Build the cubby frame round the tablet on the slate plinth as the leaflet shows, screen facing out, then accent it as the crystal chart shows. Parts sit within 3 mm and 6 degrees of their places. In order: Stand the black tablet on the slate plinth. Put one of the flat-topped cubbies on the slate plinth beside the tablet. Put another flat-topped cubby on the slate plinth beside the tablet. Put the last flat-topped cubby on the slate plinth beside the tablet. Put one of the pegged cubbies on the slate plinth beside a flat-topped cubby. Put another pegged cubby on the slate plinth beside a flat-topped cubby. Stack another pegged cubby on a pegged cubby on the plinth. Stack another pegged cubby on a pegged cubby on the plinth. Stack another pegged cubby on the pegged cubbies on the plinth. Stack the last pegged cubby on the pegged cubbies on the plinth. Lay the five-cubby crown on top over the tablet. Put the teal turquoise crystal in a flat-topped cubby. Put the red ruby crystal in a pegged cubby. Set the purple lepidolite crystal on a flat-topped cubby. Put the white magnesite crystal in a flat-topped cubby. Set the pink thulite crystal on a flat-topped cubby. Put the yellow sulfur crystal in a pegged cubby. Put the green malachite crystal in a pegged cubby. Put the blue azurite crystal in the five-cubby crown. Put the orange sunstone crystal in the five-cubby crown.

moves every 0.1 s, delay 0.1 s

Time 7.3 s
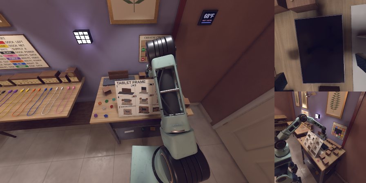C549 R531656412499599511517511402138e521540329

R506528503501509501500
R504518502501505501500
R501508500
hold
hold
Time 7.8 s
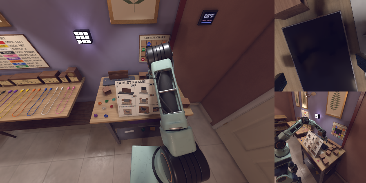C549 R533664412499599512507512401138e522545333

hold
R499509501
R498518502
R498521501
R498518500500501499500
R499513500
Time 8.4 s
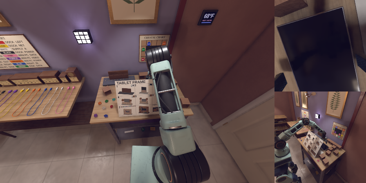C549 R532671413499599512507512401138e521550335

R500508501
R501504502
R500501503
R499500504
hold
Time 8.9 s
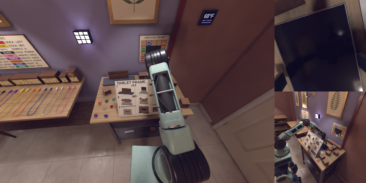C548 R532675414500599512507512401138e521552336

R500501501498500500500
R500502500496500500500
R500504499494500500500
R500504499493500500500
R500504499494500500500
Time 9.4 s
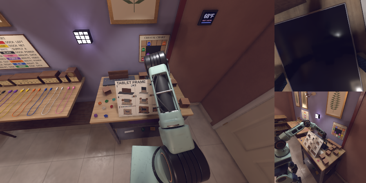C548 R532676414500600505507505400138e521558339

R500502499496500500500
hold
hold
hold
R500501500500500500489
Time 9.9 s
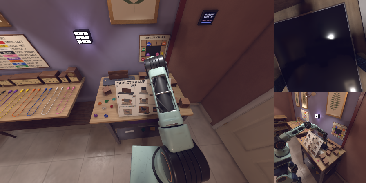C549 R532676414500600500507500400138e521560340

hold
hold
hold
hold
hold
R500491497
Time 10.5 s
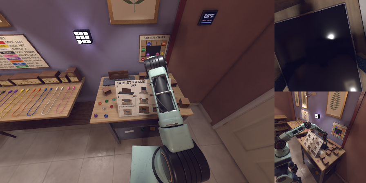C548 R532676414500600500507500400135e521560340

R500480493500499500500
R499468490501496500500
R498463486500492500500
R497466489499484499500
R496473493499476499500
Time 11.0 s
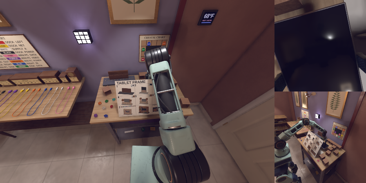C548 R531662408500600500520500402135e521546334

R495483501499471500500
R497490508500467500500
R497497514500465500500
R498502515500466500500
R498505516500467500500
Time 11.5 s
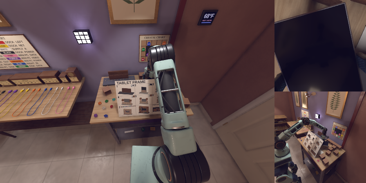C549 R529658413501600500574499432135e525548335

R499506516500466501500
R500510515501467501500
R501514513501469500500
R503518507501475500500
R505520502501481500500
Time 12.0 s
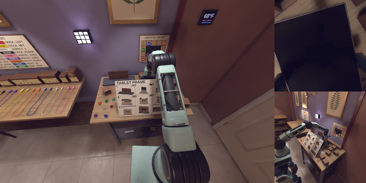C549 R529665419500600500599500485135e530558340

R506518498501489500500
R505513495500496500500
R503506496
hold
R500499500500500500500
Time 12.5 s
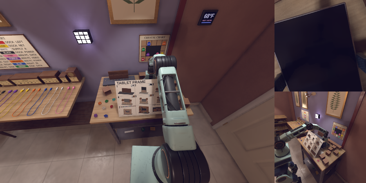C549 R531671418500600500600500495135e532560341

hold
hold
R500502500
R500506500
R500509500
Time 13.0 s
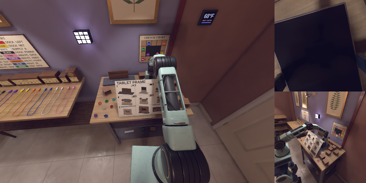C549 R531673418500600500600500496135e532561341

R500510500
R500508500
R500505500
hold
hold
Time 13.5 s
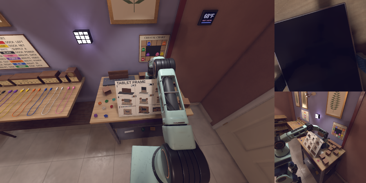C548 R531676419500600500600500496135e532563342

R500499500500500500500
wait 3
R500500500500500500510
hold
R500498500
R500492500
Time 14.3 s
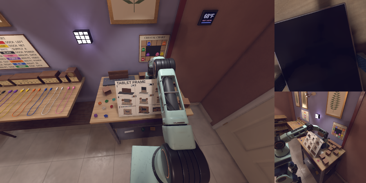C548 R531676419500600500600500496138e532563342

R500484499
R500474499
R500466500
R500459500
R500459500
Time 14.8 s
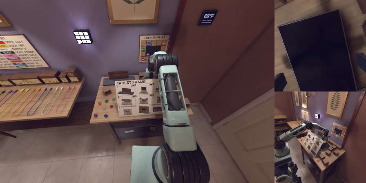C549 R531661418500600500600500496138e532554339

R500462500
R500470500
R500480500
R500489500
R500496500
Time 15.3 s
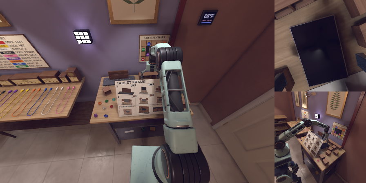C548 R531647419500600500600500496138e532548336

hold
hold
hold
B501503500
B503508500
B505515500
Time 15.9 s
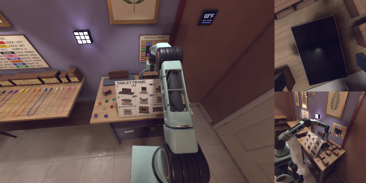C548 R531646419500600500600500496138e532548336

B508521500
B510526500
B511530499
B512533499
B512534500
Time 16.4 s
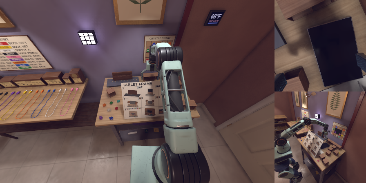C548 R531646419500600500600500496138e532548336

B512534500
B512532499
B511529499
B509525500
B507520500
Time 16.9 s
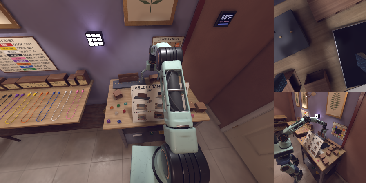C549 R531647418500600500600500496138e534548335

B505514500
B503507500
hold
hold
hold
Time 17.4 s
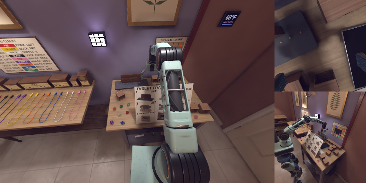C549 R531646419500600500600500496138e532548336

hold
hold
R502500495500500495489
R505500490500500490470
R505502487499500486500
R506506486499500483460
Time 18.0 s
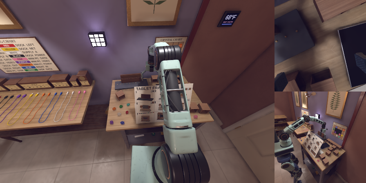C548 R533647416509600500599491496125e527545334

R505510487499500481468
R505511488499500480461
R505513489499500479500
R505515491499500479469
R503516492499500479500
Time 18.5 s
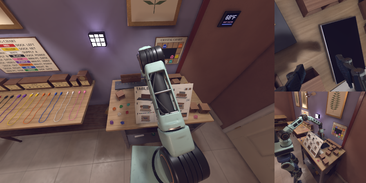C548 R535652410540591498591460496066e512548333

R503516493499500480469
R503516494499500482500
R503516495499500484489
R502513496500499488500
R501510497500499493500
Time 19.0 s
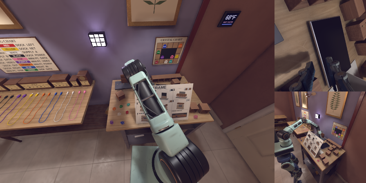C549 R537661406571570496570429497024e495567333

R501505498500500497500
hold
hold
hold
R507506500
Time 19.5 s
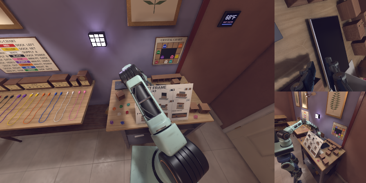C548 R538663405574567497567426497024e494569333

R514513499
R519517499
R519515499
R516512500
R512507500
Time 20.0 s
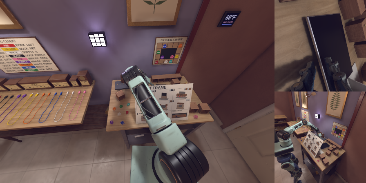C549 R546670405574567497567426497024e497572336

R509503500
R506500499
R504500500
hold
hold
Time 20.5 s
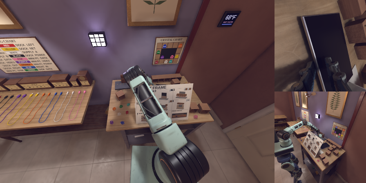C549 R549671405574567497567426497024e498572336

hold
R499501500500501500495
R499502500500501500491
R499503500
R500502500500500500491
hold
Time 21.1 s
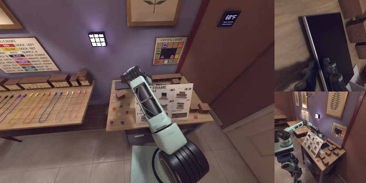C548 R549672405574567496567426497015e498573337

R501500500
R501498499500500500493
R501496499
R501492500
R501489500
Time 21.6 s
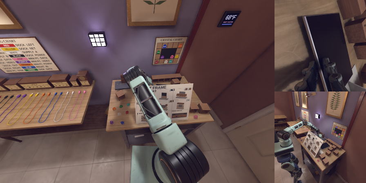C549 R549670405574567496567425497014e498572336

R502486500
R503485500501500500500
R504482500
R506480499501500500490
R508478500
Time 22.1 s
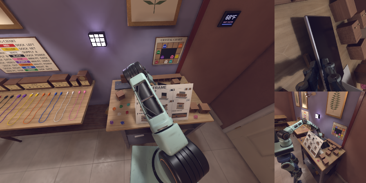C549 R551662404574567497567426497010e498567335

R510479499
R512481500500501500500
R512483500
R507489500
hold
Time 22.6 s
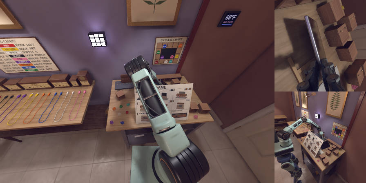C549 R557652404574567496567426497008e501558333

hold
hold
R504496500500500504500
R509491499501500508500
R513486499501500512500
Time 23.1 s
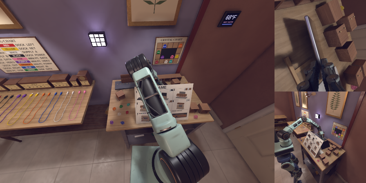C549 R559650404570571497571430496008e505553332

R513483499501500513500
R514478499501500513500
R513475499500500512500
R510472500500501511500
R505472501501502509500
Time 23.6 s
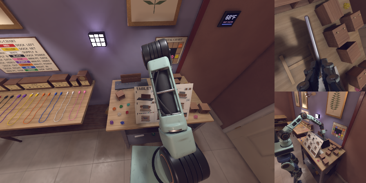C549 R565639404550586497586450495008e520538328

R494468503501506509500
R481466506502511509500
R467466510503518510500
R455467513504524511500
R447471515505528512500
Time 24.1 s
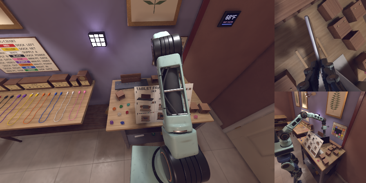C549 R553621408531595490590468470008e525538329

R444475516507530512500
R443479516508531512500
R442482516509531511500
R440485517511531510500
R440488517512530509500
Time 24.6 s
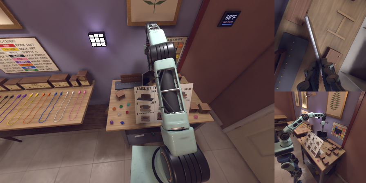C549 R522610417504600496561494421008e522543332

R439490517513530507500
R440494518513529506500
R445498516511524505500
R452501514508518503500
R466502511505511501500
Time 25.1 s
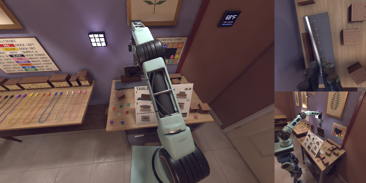C548 R492608426498599516517517403008e510542328

R478502507503505501500
R491501503
hold
hold
hold
hold
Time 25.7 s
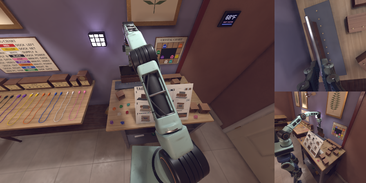C549 R486609427498598519513519403008e507545329

hold
hold
R500498500
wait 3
R499506503500500498500
R497512507499500496500
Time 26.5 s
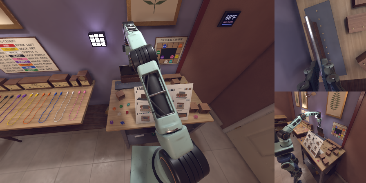C548 R485610428499598519513519403008e506547330

R495515510499501496500
R496514511500501497500
R497509511502500499500
R498504513504500500500
R498501512505500500500
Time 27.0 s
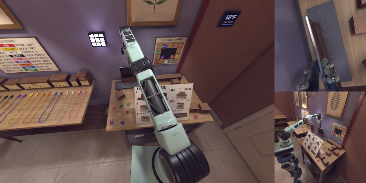C549 R484616434504598520513519403008e507564337

R498501511505500500500
R498501507
R499503504502501500500
R499504502
R499502501
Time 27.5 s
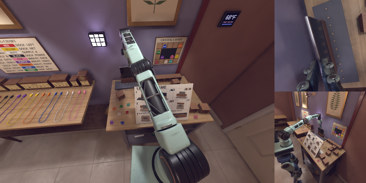C549 R483619437504597524513523404008e506563337

R498501500
R497499500
R496499500500500501500
hold
R500500500500500502500
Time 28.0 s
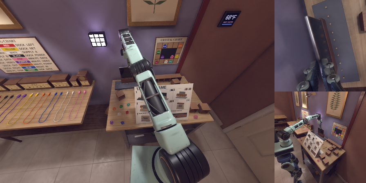C549 R482619437504597524513523404008e506564337

R502500500500499504500
R503501501500499504500
R504502501500499504500
R503503502499500502500
R501502502
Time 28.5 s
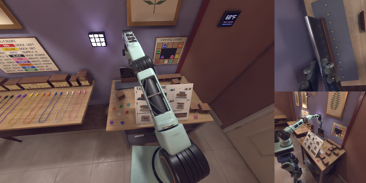C548 R484621437498597523513523403008e508561337

R501502502499500500500
R501501501e508529512
R501500500e506524510
Re502509504
hold
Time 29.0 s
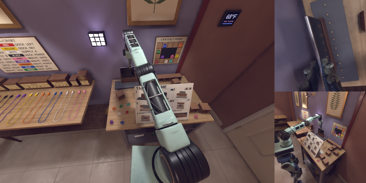C549 R484621438498598521513521403008e510570340

hold
R500500498500500500519e497485497
Re496485496
hold
hold
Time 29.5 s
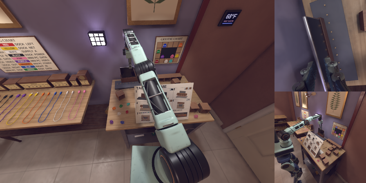C548 R484620437498598521513522403027e509566339

R501500500
R502493496
R504486491
R513481485499500499500e503455482
R523481480499500498508
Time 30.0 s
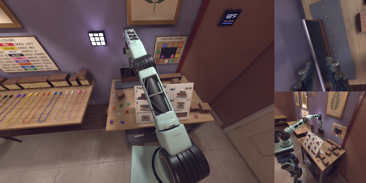C548 R487615434498598521513521403027e509553334

R535485476498501497500
R543490472497502495518
R550495471496502494500
R553498470495502494511
R554502470495502494500
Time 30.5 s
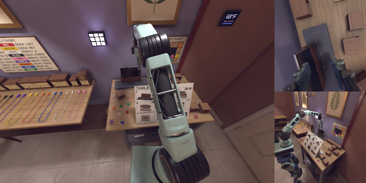C548 R507610421506598517512516402047e514534323

R553504471495502494514
R552506471495502494500
R552508471495502493514
R552511470495502493500
R551514471495502494511
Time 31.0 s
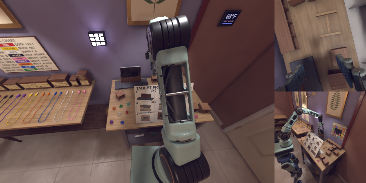C548 R539614403518598508510506401075e521522313

R546515475496502495500
R540515478497502496500
R528512485
R518509490499500499500
R508505495
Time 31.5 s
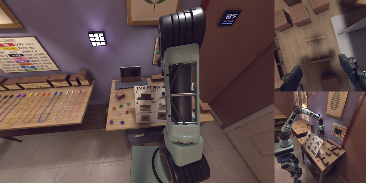C548 R558621392523597503508501400081e526519311

hold
hold
hold
hold
hold
